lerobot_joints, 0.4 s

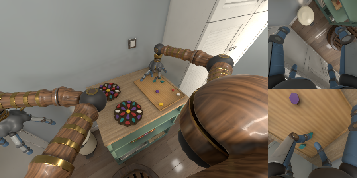R joints 73 87 -99 82 89 -81 13, 665 -627 62, -1 1 -100, 100 -6 -1, 25, tips 0 -22 179, 146 0 158, 0 22 179, -146 0 158. L joints -45 79 88 116 -81 -97 20, 604 328 120, 0 0 -100, 0 -100 0, 195, tips 0 110 179, 110 0 179, 0 -110 179, -110 0 179. Torso joints 346. Base. Head -32 46. Camera 105 -47 712, 59 -37 -72, -53 -85 0
{"right_j1.pos": 72.5, "right_j2.pos": 87.1, "right_j3.pos": -98.7, "right_j4.pos": 81.8, "right_j5.pos": 88.9, "right_j6.pos": -81.0, "right_j7.pos": 12.7, "right_grip.pos": 13, "right_thumb_x.pos": 0.0, "right_thumb_y.pos": -22.3, "right_thumb_z.pos": 179.4, "right_index_x.pos": 145.5, "right_index_y.pos": 0.0, "right_index_z.pos": 157.6, "right_middle_x.pos": 0.1, "right_middle_y.pos": 22.3, "right_middle_z.pos": 179.2, "right_ring_x.pos": -145.6, "right_ring_y.pos": 0.0, "right_ring_z.pos": 157.7, "left_j1.pos": -45.1, "left_j2.pos": 79.0, "left_j3.pos": 87.6, "left_j4.pos": 115.8, "left_j5.pos": -81.0, "left_j6.pos": -96.9, "left_j7.pos": 20.0, "left_grip.pos": 100, "left_thumb_x.pos": 0.0, "left_thumb_y.pos": 109.7, "left_thumb_z.pos": 178.9, "left_index_x.pos": 109.8, "left_index_y.pos": 0.0, "left_index_z.pos": 178.8, "left_middle_x.pos": 0.0, "left_middle_y.pos": -109.8, "left_middle_z.pos": 178.8, "left_ring_x.pos": -109.8, "left_ring_y.pos": 0.0, "left_ring_z.pos": 178.8, "t1.pos": 346.4, "forward.pos": 0.0, "left.pos": 0.0, "turn_left.pos": 0.0, "pan.pos": -31.9, "tilt.pos": 46.0}

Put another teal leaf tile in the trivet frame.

{"right_j1.pos": 72.6, "right_j2.pos": 85.7, "right_j3.pos": -97.4, "right_j4.pos": 73.4, "right_j5.pos": 88.1, "right_j6.pos": -81.3, "right_j7.pos": 21.8, "right_grip.pos": 13, "right_thumb_x.pos": 0.0, "right_thumb_y.pos": -22.8, "right_thumb_z.pos": 179.5, "right_index_x.pos": 145.5, "right_index_y.pos": 0.0, "right_index_z.pos": 158.3, "right_middle_x.pos": 0.1, "right_middle_y.pos": 23.2, "right_middle_z.pos": 179.3, "right_ring_x.pos": -145.7, "right_ring_y.pos": 0.0, "right_ring_z.pos": 157.7, "left_j1.pos": -45.1, "left_j2.pos": 78.9, "left_j3.pos": 87.7, "left_j4.pos": 115.8, "left_j5.pos": -80.8, "left_j6.pos": -96.8, "left_j7.pos": 20.1, "left_grip.pos": 100, "left_thumb_x.pos": 0.0, "left_thumb_y.pos": 109.7, "left_thumb_z.pos": 178.9, "left_index_x.pos": 109.8, "left_index_y.pos": 0.0, "left_index_z.pos": 178.8, "left_middle_x.pos": 0.0, "left_middle_y.pos": -109.8, "left_middle_z.pos": 178.8, "left_ring_x.pos": -109.8, "left_ring_y.pos": 0.0, "left_ring_z.pos": 178.8, "t1.pos": 347.9, "forward.pos": 0.0, "left.pos": 0.0, "turn_left.pos": 0.0, "pan.pos": -32.0, "tilt.pos": 46.0}
